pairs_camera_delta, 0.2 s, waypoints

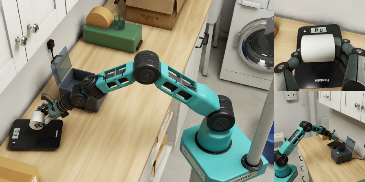R -408 117 1853, -79 44 42, 0 -69 73, 51, tips 0 -35 122, 19 31 123, 0 31 123, -19 31 123. Camera 1482, 3 -73 -69

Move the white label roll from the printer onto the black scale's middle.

position x=+0 y=+4 z=+3 rotation rx=-0.2 ry=+0.3 rz=-0.1 grip=-15 thumb thumb_x=+0 thumb_y=+15 thumb_z=-2 index index_x=+0 index_y=-8 index_z=-1 middle middle_x=+0 middle_y=-8 middle_z=-1 ring ring_x=+0 ring_y=-8 ring_z=-1
